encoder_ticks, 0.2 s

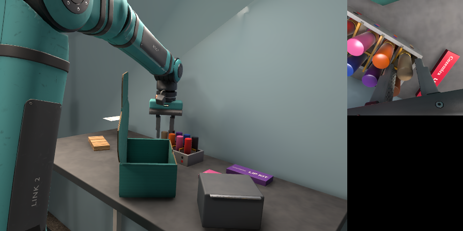R joints -21 7 101 0 72 -22, 675 234 74, -1 0 -100, -68 74 0, 32. Base. Camera -28 -395 329, 75 63 -19, 65 -76 6
1811,2130,3192,2048,2872,1800,32,0,0,2048

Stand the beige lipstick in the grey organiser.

1810,2130,3190,2048,2875,1800,32,0,0,2048
